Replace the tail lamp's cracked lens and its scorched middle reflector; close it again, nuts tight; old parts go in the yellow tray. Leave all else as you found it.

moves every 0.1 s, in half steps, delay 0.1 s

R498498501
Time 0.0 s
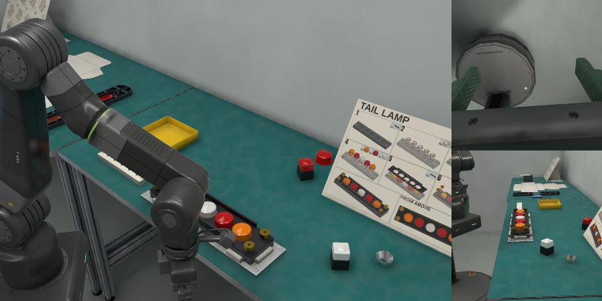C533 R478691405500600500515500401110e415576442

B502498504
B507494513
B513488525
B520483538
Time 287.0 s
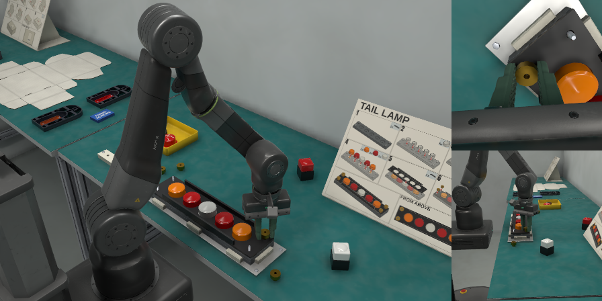C533 R522714470500600500400500493024e473577464

R500500500500604500500
R498500501500568500500
hold
hold
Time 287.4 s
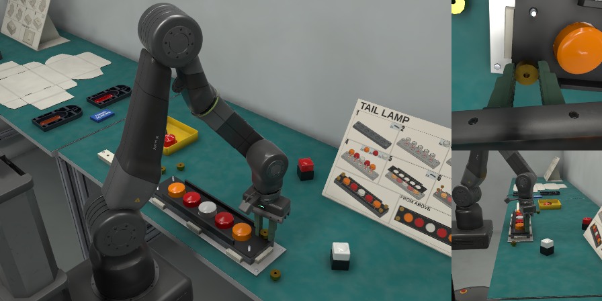C533 R523714470500600500418500557025e473577464

R498500499
R498500499500506500500
R498500499500530500500
R498500499500550500500
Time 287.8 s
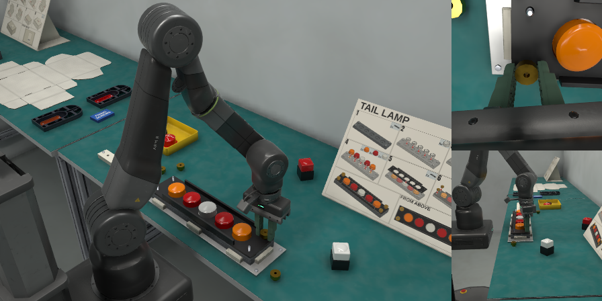C533 R523714470500600500420500560025e473577464

R498500501500538500500
hold
hold
hold
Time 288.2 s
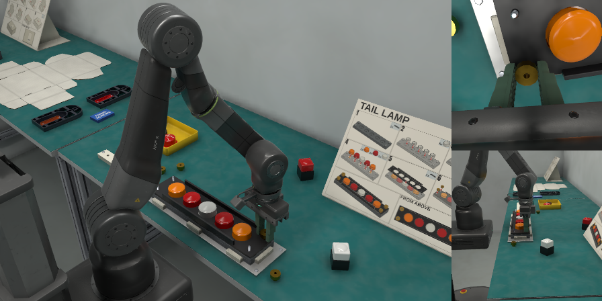C533 R523714470500600500435500576024e473577464

R498498501500504500512
hold
hold
hold
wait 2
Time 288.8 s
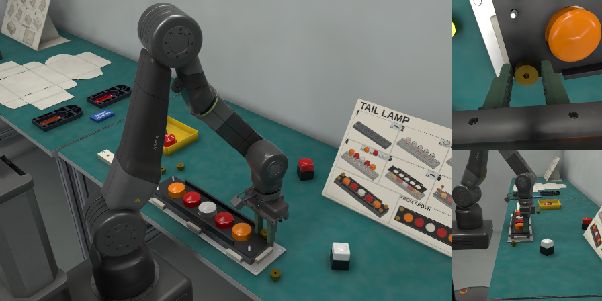C533 R522714470500600500436500577036e473577464

R500488500
R498466501
R498456494500480500504
R502462483500442500500
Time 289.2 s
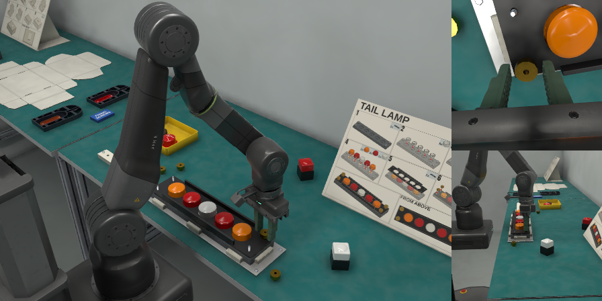C533 R522709470500600500436500577040e468575462

R507474471500412500500
R507484459500396500500
R507490448500390500500
R509496444500388500500
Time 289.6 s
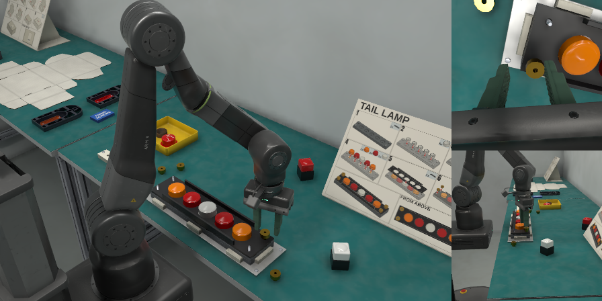C533 R524705464500600500405500531040e466573458

R509500444499386498500
R508506446499386498500
R508514452500386500500
R508522461498388501500
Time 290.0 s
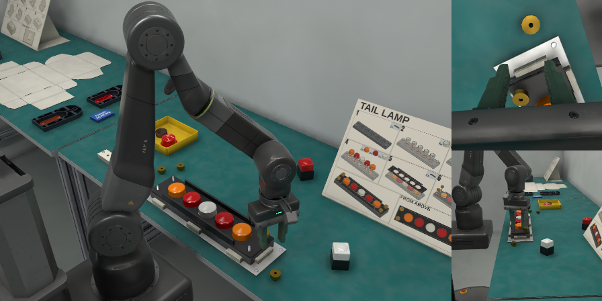C533 R526705452500600500413501450040e467573454

R506528469498390499500
R502534479499396498500
R501534487500414500500
R498528494498438501500
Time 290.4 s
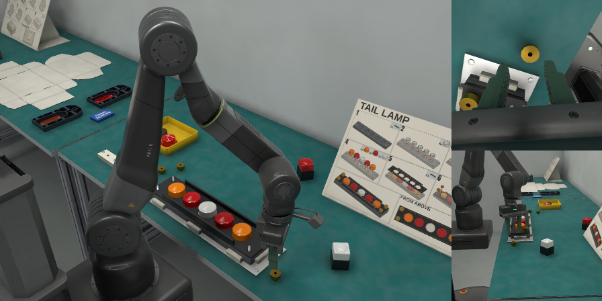C533 R527711445500600500476500403040e474576453

R499518498498462501500
R498508501500484500500
R498502501
hold
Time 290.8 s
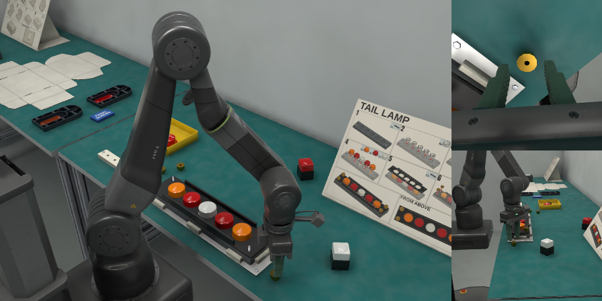C533 R527715445500600500508500400040e479578453

hold
hold
R500522500
R500542500
R498540501
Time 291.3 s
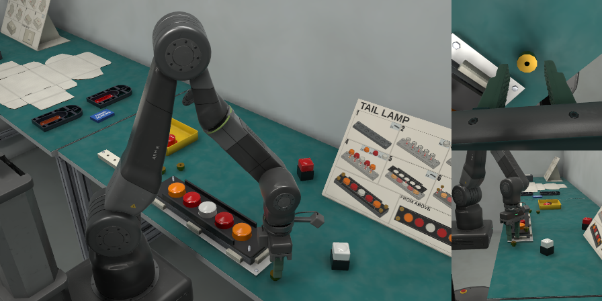C533 R527717445500600500507500400040e481579453

R498524501
R498510499
hold
hold
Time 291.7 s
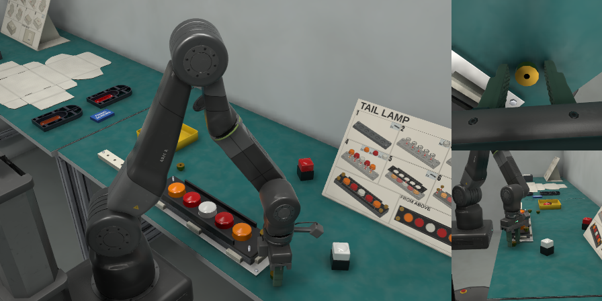C533 R527723444500600500507500400040e487582454

R498500501500500500460
hold
hold
R498498501
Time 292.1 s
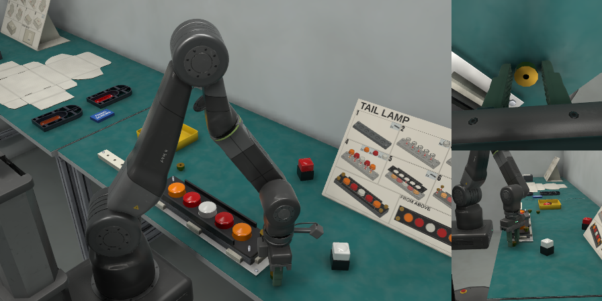C533 R527723444500600500507500400025e487582454

hold
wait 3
R498494501
R498490501499494498500
R499478502499468498500
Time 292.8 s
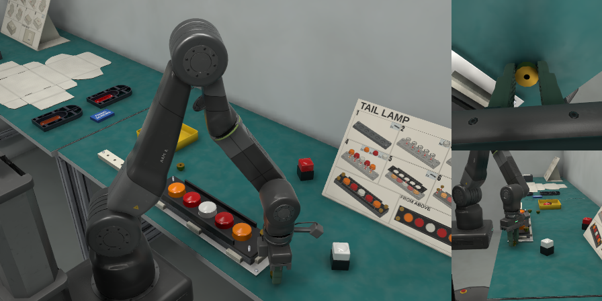C533 R527723444500600500508500400025e487582454

R499464502500436500500
R496452501500412500500
R494448502500398500500
R493448506500392500500
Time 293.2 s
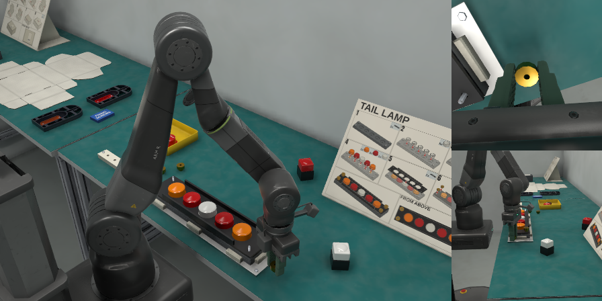C533 R527715445500600500556500417025e480578453

R492450508500390500500
R490454509500390500500
R489456511500390500500
R485462514500390500500
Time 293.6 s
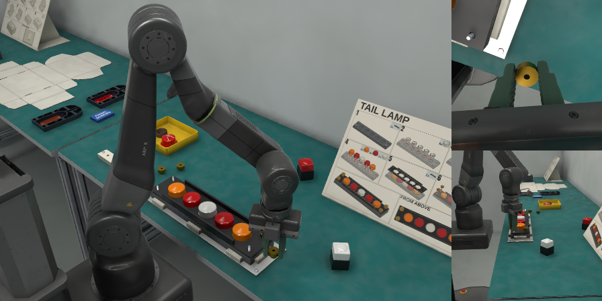C533 R525704446500600500599500483025e469574452

R480468518500390500500
R473476524500390500500
R467484530500390500500
R464494535500390500500
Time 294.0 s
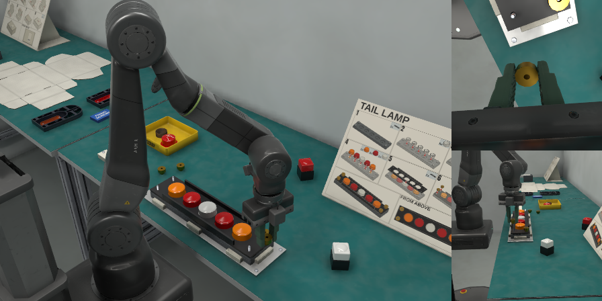C533 R521698451500600500579501561025e460571452

R462502535502392499500
R467508532502398499500
R474512526500408500500
R484514517500430500500
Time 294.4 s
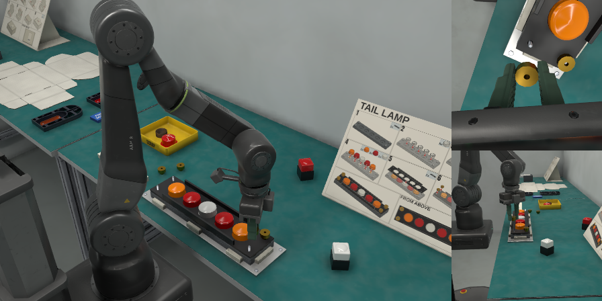C533 R514699458500600500514500599025e454570452

R492512508502454499500
R496508501502476499500
R498506501500492500500
hold
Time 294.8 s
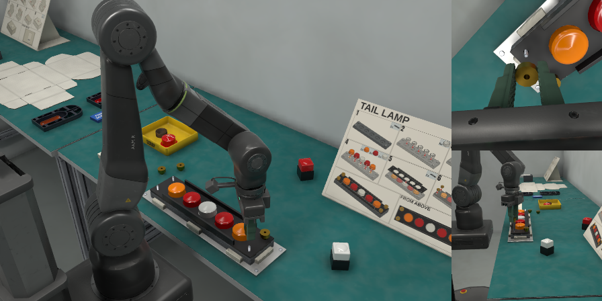C533 R512702459500600500484500599025e454570453

hold
hold
R498524499
R499546498
R500542500
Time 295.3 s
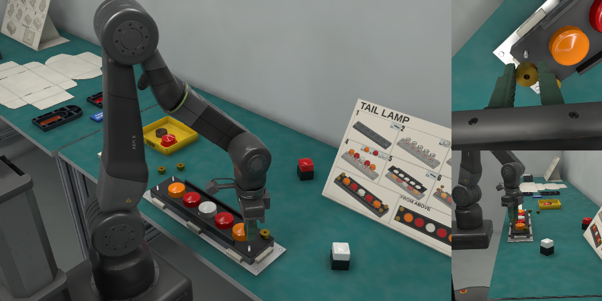C533 R512704459500600500484500599025e457571454

R500522500
R498512499
R498512499
R500508500
